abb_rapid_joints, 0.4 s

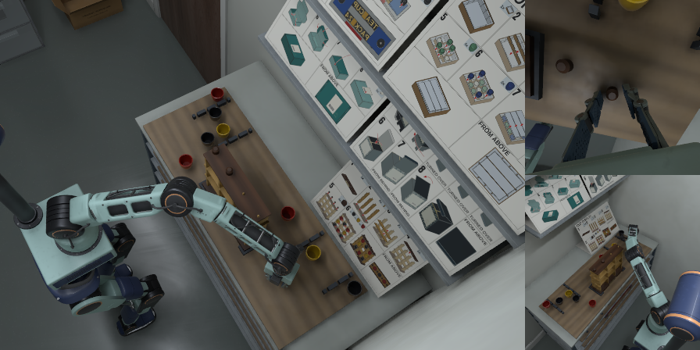R joints 24 67 -43 56 42 69 89, 515 -447 45, 1 0 -100, 49 -87 0, 42. Torso joints 373. Base. Camera 151 -699 1744, 28 32 -90, 84 -54 7
MoveAbsJ [24.5,67.2,-42.5,56.4,42.1,69.3,89.1], vmax, fine, tool0;
g_MoveTo 41.7;
Set_torso [372.6];
Set_base [0.0,0.0,0.0];

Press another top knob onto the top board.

MoveAbsJ [24.0,67.9,-43.2,56.3,42.6,69.1,89.2], vmax, fine, tool0;
g_MoveTo 12.7;
